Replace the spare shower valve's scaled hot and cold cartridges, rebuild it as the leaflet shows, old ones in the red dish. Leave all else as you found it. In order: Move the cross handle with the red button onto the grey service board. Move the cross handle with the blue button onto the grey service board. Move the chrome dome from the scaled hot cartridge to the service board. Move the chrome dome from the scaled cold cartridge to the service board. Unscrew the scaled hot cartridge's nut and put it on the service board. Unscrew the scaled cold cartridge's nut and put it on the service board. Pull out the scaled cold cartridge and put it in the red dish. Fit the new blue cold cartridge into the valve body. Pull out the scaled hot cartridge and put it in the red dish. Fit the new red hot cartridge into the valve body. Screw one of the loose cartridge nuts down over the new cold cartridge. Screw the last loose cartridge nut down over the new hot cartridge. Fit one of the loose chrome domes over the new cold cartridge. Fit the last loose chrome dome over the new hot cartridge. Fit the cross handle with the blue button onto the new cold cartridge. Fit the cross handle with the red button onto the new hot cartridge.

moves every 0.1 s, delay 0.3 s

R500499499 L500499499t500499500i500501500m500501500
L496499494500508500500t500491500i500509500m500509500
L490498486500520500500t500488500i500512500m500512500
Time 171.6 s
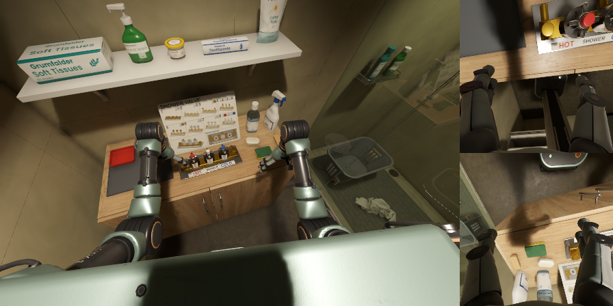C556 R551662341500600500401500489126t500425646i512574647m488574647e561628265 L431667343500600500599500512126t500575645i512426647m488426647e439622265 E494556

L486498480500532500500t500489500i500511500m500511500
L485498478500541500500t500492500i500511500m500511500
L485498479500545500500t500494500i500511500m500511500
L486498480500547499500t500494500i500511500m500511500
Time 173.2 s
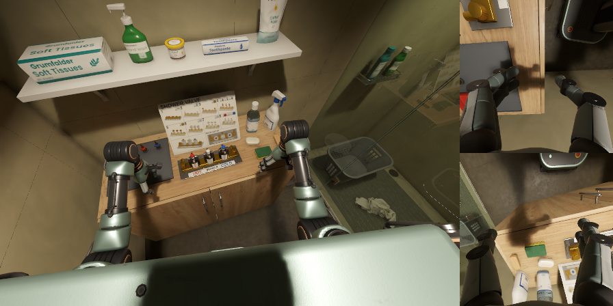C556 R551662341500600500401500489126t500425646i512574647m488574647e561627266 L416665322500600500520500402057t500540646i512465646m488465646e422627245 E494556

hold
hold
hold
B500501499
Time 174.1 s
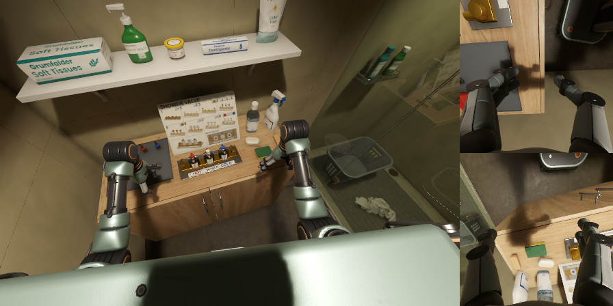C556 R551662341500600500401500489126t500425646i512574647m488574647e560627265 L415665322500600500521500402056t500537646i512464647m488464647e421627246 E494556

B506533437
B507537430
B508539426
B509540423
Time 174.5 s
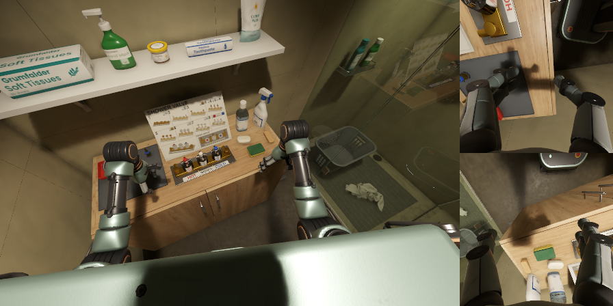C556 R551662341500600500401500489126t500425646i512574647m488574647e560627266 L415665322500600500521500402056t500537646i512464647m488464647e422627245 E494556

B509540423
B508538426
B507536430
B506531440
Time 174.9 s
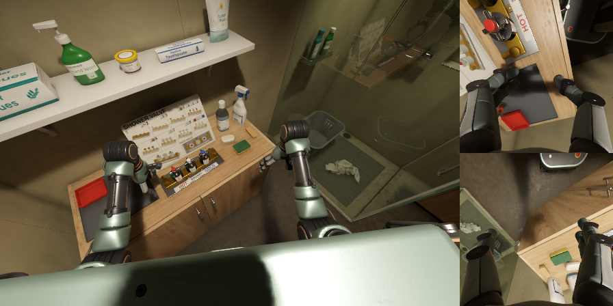C556 R551662341500600500401500489126t500425646i512574647m488574647e560627265 L415665322500600500521500402056t500537646i512464647m488464647e421627248 E494556

B505527449
B504521460
B503515471
B501507485
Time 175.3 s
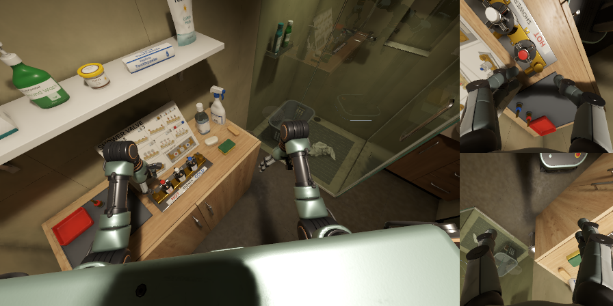C556 R552662341500600500401500489126t500425646i512574647m488574647e561627266 L416665322500600500521500402056t500537646i512464647m488464647e423627246 E494556

hold
hold
hold
hold
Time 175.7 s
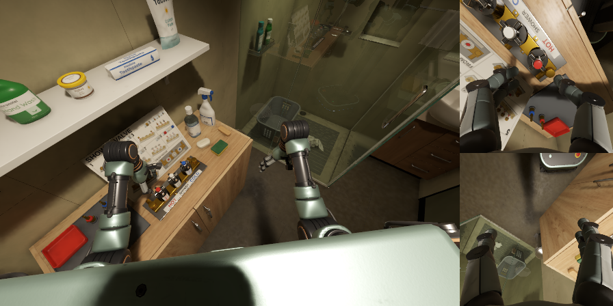C556 R552662341500600500401500489126t500425646i512574647m488574647e562627265 L416665322500600500521500402056t500537646i512464647m488464647e423627245 E494556

hold
hold
R500501499 L500502499
R501507498e500508501 L501507498e500508501
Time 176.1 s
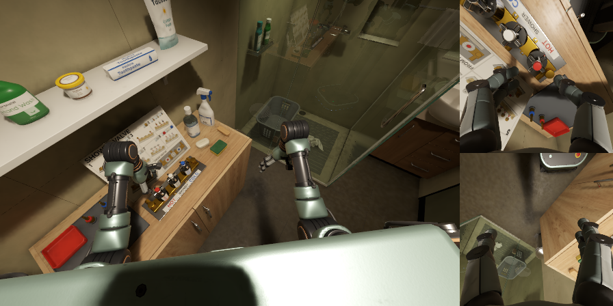C556 R551662341500600500401500489126t500425646i512574647m488574647e560627266 L415665322500600500521500402056t500537646i512464647m488464647e422627245 E494556

R501513498e500515501 L501512498e500515501
R501514499e500516502 L501513499e500516502
R500507500e500508502 L500507500e500509502
hold
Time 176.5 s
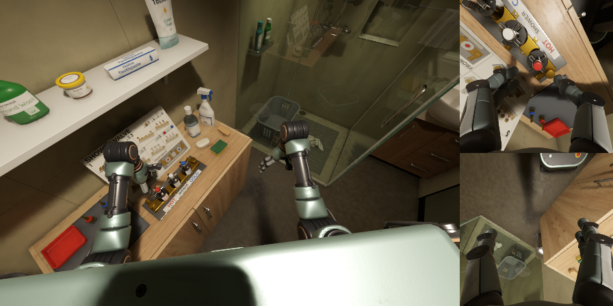C556 R551662341500600500401500489126t500425646i512574647m488574647e561628265 L416666322500600500521500402056t500537646i512464647m488464647e422627245 E494556

hold
hold
hold
hold
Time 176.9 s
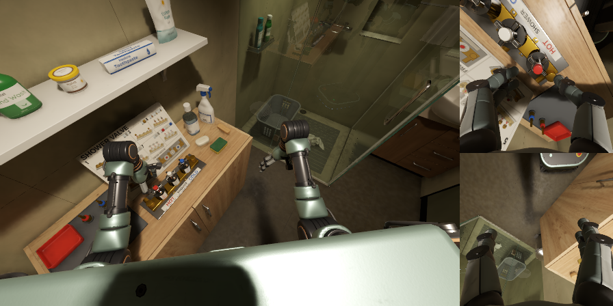C556 R551661341500600500401500489126t500425646i512574647m488574647e561627266 L416665322500600500521500402056t500537646i512464647m488464647e422627245 E494556

E512499
E538498
E571497
E600495
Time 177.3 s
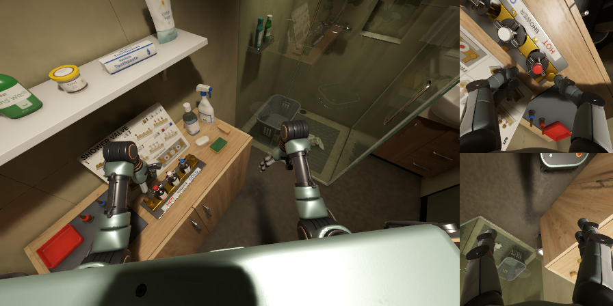C556 R551662341500600500401500489126t500425646i512574647m488574647e561628266 L416665322500600500521500402056t500537646i512464647m488464647e422627245 E494556

E614494
E610494
E587496
hold
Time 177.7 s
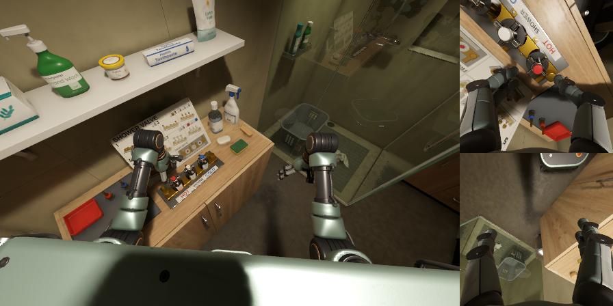C555 R576662325500600500401500513126t500425646i512574647m488574647e567628250 L439665339500600500497500400056t500537646i512464647m488464647e427628263 E507555

hold
hold
hold
hold
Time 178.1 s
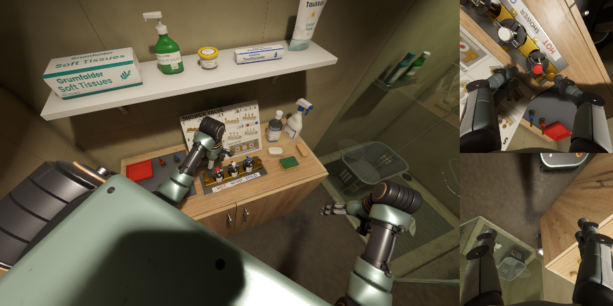C554 R606662287500600500414500550126t500425646i512574647m488574647e568628221 L486665354500600500458500409056t500537646i512464647m488464647e445628288 E530554

hold
hold
L500509499
L501519499
L501525499500499500500
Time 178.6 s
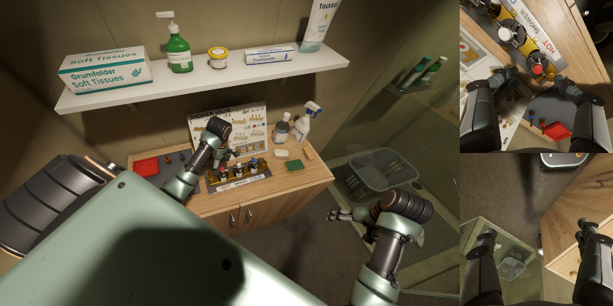C554 R608662284500600500415500553126t500425646i512574647m488574647e568628220 L489666354500600500455500411056t500537646i512464647m488464647e447628290 E532554

L501526499
L500522499
L499514499
L499506499
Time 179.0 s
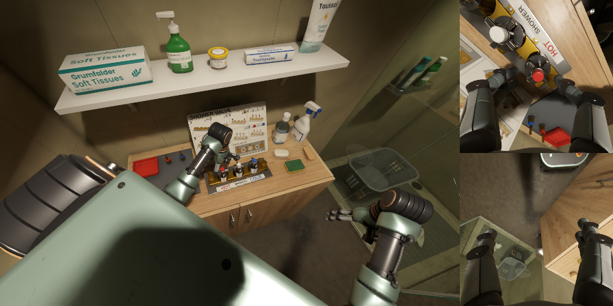C554 R608662284500600500415500553126t500425646i512574647m488574647e568628220 L490674354500600500456500410056t500537646i512464647m488464647e448628288 E532554

hold
hold
L500499499t500496500i500504500m500504500
Lt500488500i500512500m500512500
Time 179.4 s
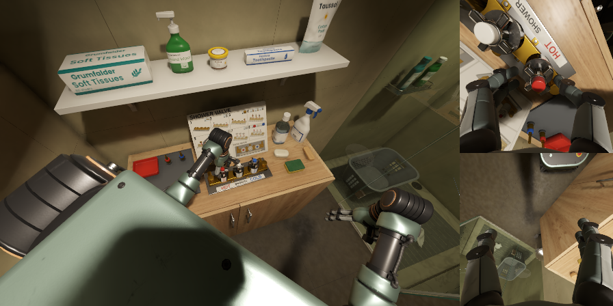C554 R608662284500600500415500553126t500425646i512574647m488574647e568628220 L490680354500600500456500410056t500537646i512464647m488464647e448629286 E532554

Lt500488500i500512500m500512500
Lt500487500i500512500m500512500
Lt500497500i500501500m500501500
Lt500495498i500504499m500504499
Lt500489495i500508497m500508497
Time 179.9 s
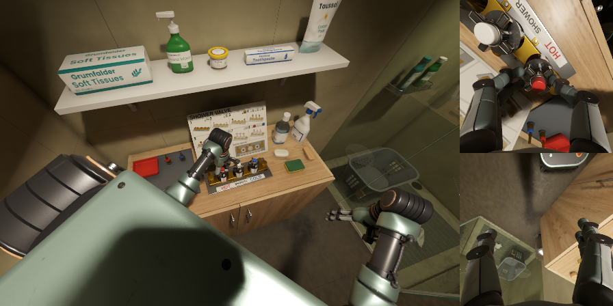C554 R607662284500600500415500553126t500425646i512574647m488574647e568628220 L490680354500600500456500410035t500526646i512474647m488474647e448629286 E532554

Lt500484494i500513496m500513496
hold
Li500513496
Lt500485495
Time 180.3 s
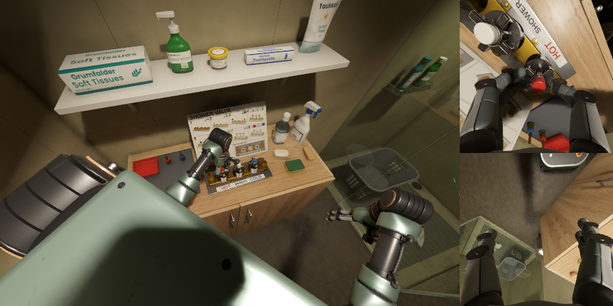C554 R608662284500600500415500553126t500425646i512574647m488574647e568628220 L490680354500600500456500410029t500523645i512476646m488476646e448629286 E532554

Li500512497
hold
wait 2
L500499499
L501499499
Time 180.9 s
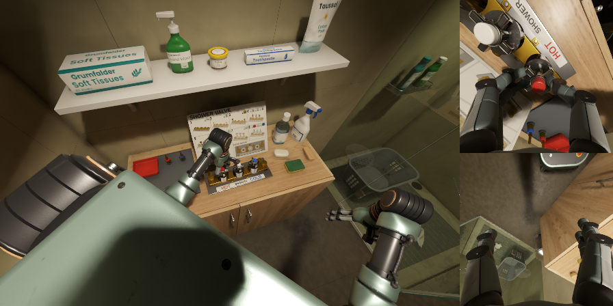C554 R607662284500600500415500553126t500425646i512574647m488574647e568628220 L490680354500600500456500410028t500523645i512477646m488477646e448629286 E532554

hold
hold
hold
L500490499
L499481499
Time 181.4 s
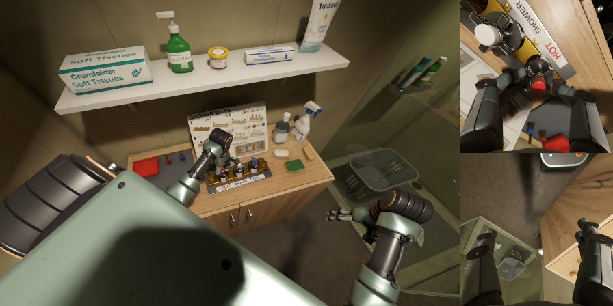C554 R608662284500600500415500553126t500425646i512574647m488574647e568628220 L490680354500600500456500410028t500523645i512477646m488477646e448629286 E532554

L497478499
L494480497
L486486494500496500500
L477495491500491500500
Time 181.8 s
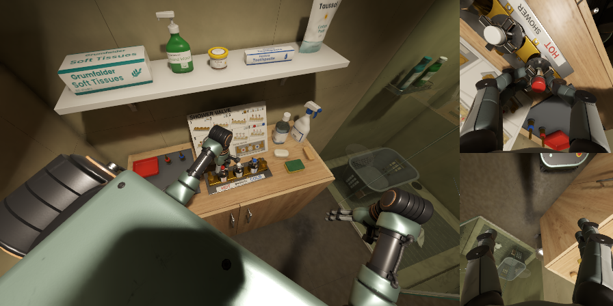C554 R607662284500600500415500553126t500425646i512574647m488574647e568628219 L490675354500600500456500410028t500523645i512477646m488477646e448629287 E532554

L470503489500486500500
L467509488499481500500
L463516487499475500500
L461522486500471500500
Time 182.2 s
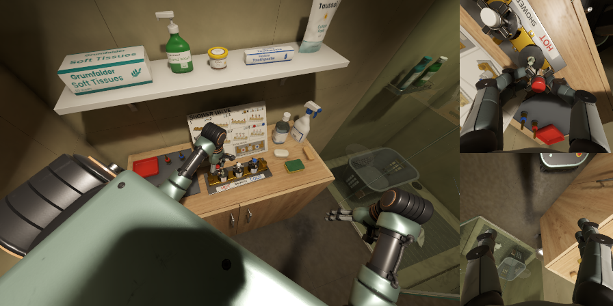C554 R607662284500600500415500553126t500425646i512574647m488574647e568628219 L481671351500600500467500405028t500523645i512477646m488477646e436628286 E532554

L460526485500470500500
L460528486500472500500
L465527488500480500500
L471526489500487500500
